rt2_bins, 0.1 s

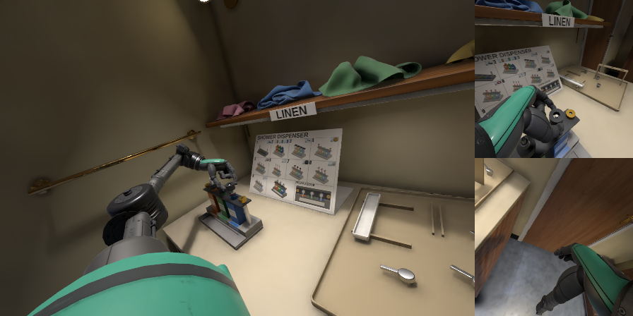R 448 -217 94, 0 0 -100, 100 1 0, 96, tips 15 -12 123, 21 106 124, 4 106 125, -13 107 122, -28 104 102. L 323 666 185, 4 -62 -78, -99 10 -13, 17, tips 16 -25 124, 15 -69 126, 6 -45 64, -10 -42 57, -21 -42 52. Base. Head 67 9. Camera 176 86 439, 32 91 -27, 88 -39 -27

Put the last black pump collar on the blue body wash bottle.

0 128 128 128 128 128 128 0 128 128 128 128 128 128 128 128 128 128 128 128 128 128 128 128 128 126 128 128 128 250 128 128 128 128 128 128 128 128 128 128 128 128 128 128 128 128 128 128 128 128
